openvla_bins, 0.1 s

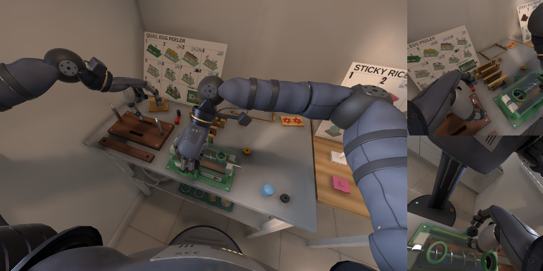R -25 85 470, -1 61 79, -53 67 -52, 33, tips 15 23 125, 24 71 126, 6 71 126, -10 40 66, -22 40 59. L -179 -89 509, 37 72 59, -51 68 -52, 64, tips 15 -7 124, 24 -86 125, 7 -86 126, -10 -40 66, -22 -39 59. Base. Head 6 52. Camera 541, 0 -61 -79

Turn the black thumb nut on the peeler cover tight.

128 128 128 128 103 96 88 128 128 128 128 128 128 128 128 128 128 128 128 128 128 128 128 128 128 128 128 128 172 128 128 128 128 128 128 128 128 128 128 128 128 128 128 128 128 128 128 128 128
